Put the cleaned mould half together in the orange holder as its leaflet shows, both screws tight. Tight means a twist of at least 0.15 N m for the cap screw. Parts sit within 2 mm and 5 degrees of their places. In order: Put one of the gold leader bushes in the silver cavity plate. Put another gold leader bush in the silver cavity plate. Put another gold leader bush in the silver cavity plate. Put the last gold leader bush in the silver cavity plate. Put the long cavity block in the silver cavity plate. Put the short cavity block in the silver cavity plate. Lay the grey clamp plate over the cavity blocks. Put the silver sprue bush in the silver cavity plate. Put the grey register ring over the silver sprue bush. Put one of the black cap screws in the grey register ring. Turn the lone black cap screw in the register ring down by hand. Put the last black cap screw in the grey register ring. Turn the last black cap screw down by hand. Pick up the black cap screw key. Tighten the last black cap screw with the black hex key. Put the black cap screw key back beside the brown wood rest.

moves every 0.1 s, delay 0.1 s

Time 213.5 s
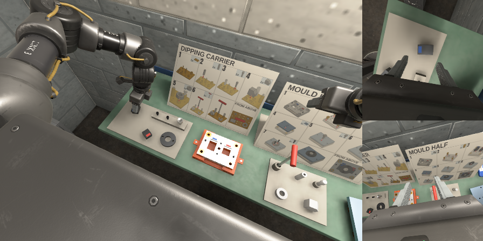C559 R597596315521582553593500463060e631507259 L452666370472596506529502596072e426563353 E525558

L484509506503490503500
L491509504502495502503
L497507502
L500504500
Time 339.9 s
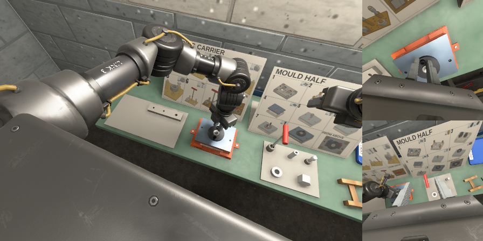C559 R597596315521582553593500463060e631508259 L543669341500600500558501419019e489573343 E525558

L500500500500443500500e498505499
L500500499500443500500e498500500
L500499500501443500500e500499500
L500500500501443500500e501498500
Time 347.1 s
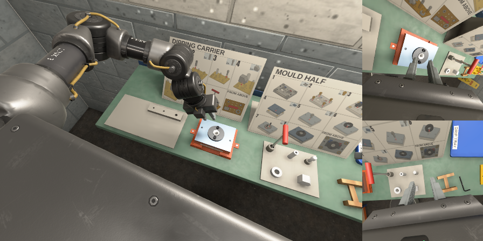C559 R646632292509593537598499478036e658543215 L531647339545589506589456489025e444571354 E525558

R542530481495496501496 L492492499476456488500
R541529481495496501500 L492491499475457488500
R540530481495496501497 L492492499474458487500
R540530481495497501500 L492492500473459487500
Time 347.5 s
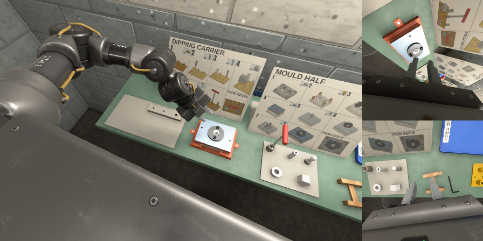C559 R664646284505595530599499484029e659548210 L528644339556582508564450558025e431576351 E525558

R539529482496497501500 L491491500472460487503
R536528484496497500500 L492491499470461486500e471509489
R531527485496497500496 L492491498469462485500
R525526488497498500500 L492491499468463485500
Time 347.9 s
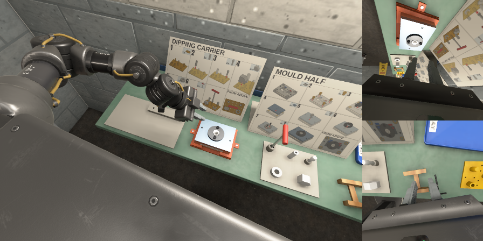C559 R680658277503597524599500489025e659554212 L524640339566574511508478597028e419581347 E525558

R520525490498499500500 L491491500467464485500
R515522492 L491491499466466485500
R510519495 L491491499466467484500
R506515497 L492491499467470485500
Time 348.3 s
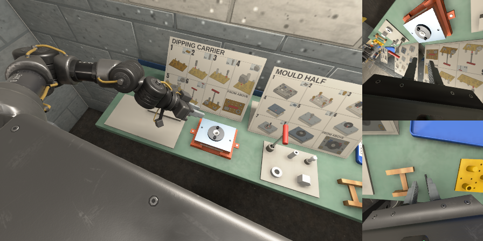C559 R688668273502598521600500491025e658560218 L520636338575565514459529586028e407585341 E525558

R504511498 L493493500469473486500e481504487
R503507499 L494494500474478488500e485501490
R501504499 L495495499479483490500
L496496500485488493500
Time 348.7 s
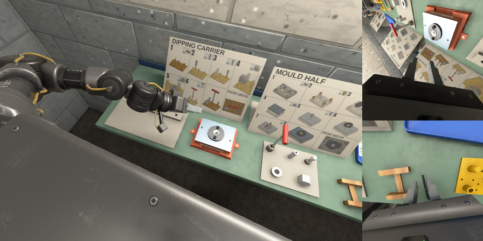C559 R689673272502598521600500491025e657564220 L518633338580557517442567546028e399587335 E525558

L498498500491492495500
L499498500495496497500
L499499500497498499500
L499499500498499499500
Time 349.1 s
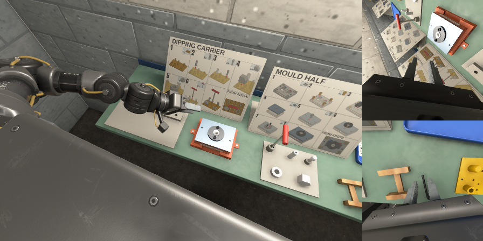C559 R689673272502598521600500491025e657564220 L517632338582554518443576531028e396588333 E525558

hold
hold
L500500500500500500500
hold
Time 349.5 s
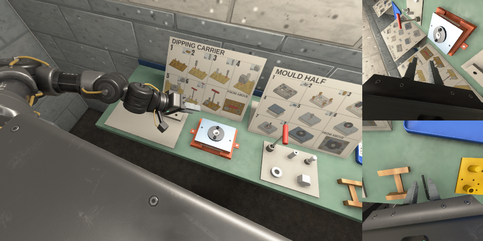C559 R689673272502598521600500490025e657564220 L517632338582554518443577529028e396588333 E525558

hold
R500509499
R500517499
R500520499499499500500
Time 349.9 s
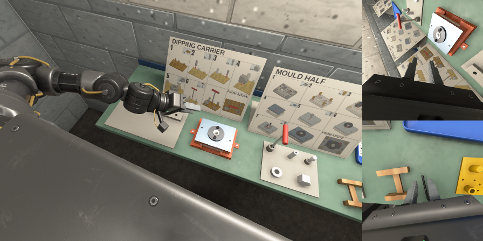C559 R690675272502598521600500490025e657565220 L517632338582554518443577529028e396588333 E525558

R500518500499499500493
R499516499
R499512499
R500506500
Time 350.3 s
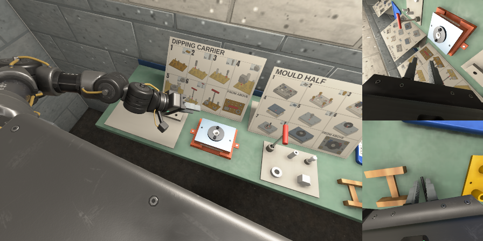C559 R689683272502598520600500491018e655571224 L517632338582554518443577529028e396588333 E525558

hold
hold
R500500500500500500482
hold
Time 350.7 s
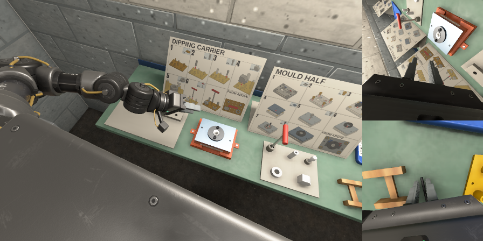C559 R689684272502598520600500491011e655572225 L517632338582554518443577529028e396588333 E525558

hold
hold
hold
hold
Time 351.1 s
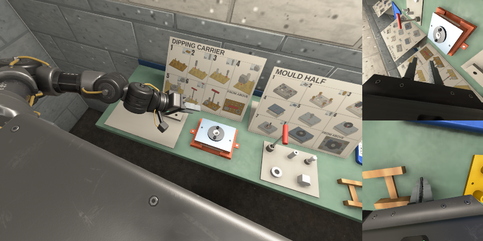C559 R689684272502598520600500491006e655572225 L517632338582554518443577529028e396588333 E525558

R499491501
R497481501
R495472502
R491465504
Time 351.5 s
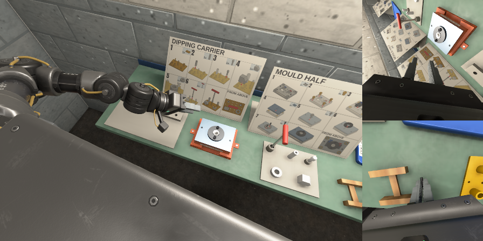C559 R689679272502598520600500491006e656569223 L517632338582554518443577529028e396588333 E525558

R486459508501500501500
R481457511501500502500
R474459515501499503500
R468463519502499504500
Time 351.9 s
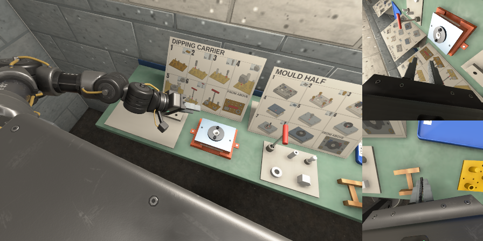C559 R682661276501598522600501491005e658558216 L517632338582554518443577529028e396588333 E525558

R462468522502499505500
R458472524502498506500
R456476526503498506500
R454478527504498506500
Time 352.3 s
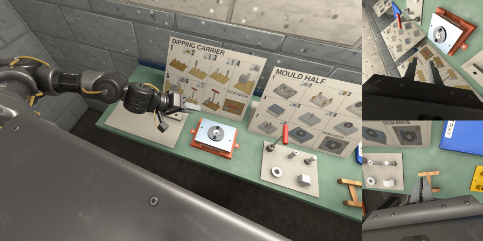C559 R666648285494597525599508494005e659552214 L517632338582554518443577529028e396588333 E525558

R454480527503498505500
R454480527503498505500e498493515
R453482527503498506500e498494517
R453484527503498506500e497494520
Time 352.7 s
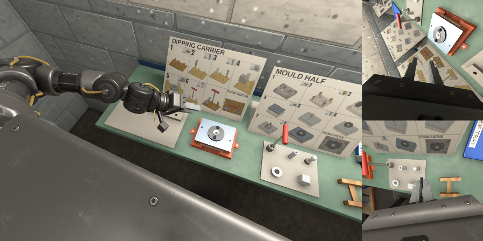C559 R646639297486595530599516497005e658549219 L517632338582554518443577529028e396587333 E525558

R452485529504498506500
R452487528504498506500
R452489527504498506500
R451489528504498506500
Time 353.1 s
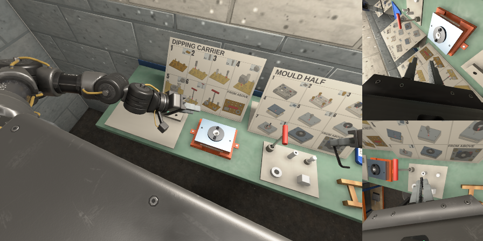C559 R626634309477591534597524501005e657548228 L517633338582554518443577529028e396588333 E525558

R451491528504498506500
R452494528503498506500e489502531
R452496529503498506500e488502533
R451497529504499506500
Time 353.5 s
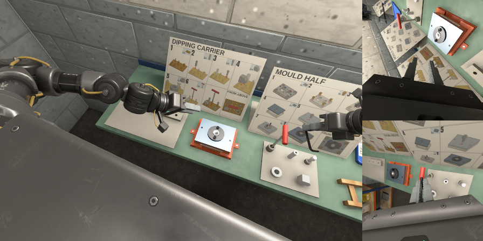C559 R605631321468587537595532505005e653549240 L517632338582554518443577529028e396588333 E525558

R451498528504499506500
R452500527504498505500
R451503528504498505500
R452505528504498506500e479512532
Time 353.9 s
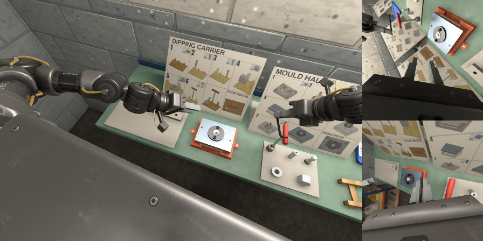C559 R584630333461582541592539509005e646552254 L517632338582554518443577529028e396587333 E525558

R451506528504498506500e477514531
R452508528504498506500e475518530
R453509527504499505500
R454511526504499505500 L501500500
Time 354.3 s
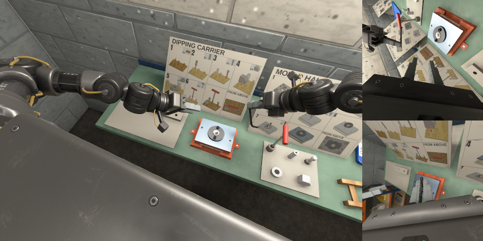C559 R564633345453576544587547514005e636559267 L517632338582554518443577529028e396587333 E525558

R458511524504499505500 L505502501
R463510522503499505500 L509506501
R470509518503499503500 L513509502
R477508514502499502500 L517511503
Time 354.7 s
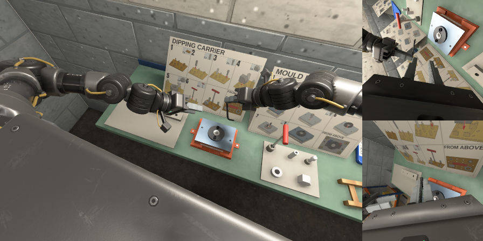C559 R546638355447571546584552517005e625568278 L519634339582554518443577529028e398589333 E525558

R484506509502499502500 L521513505
R490504506 L523514505
R494502503 L522514504
R497501502500500501500 L519512503
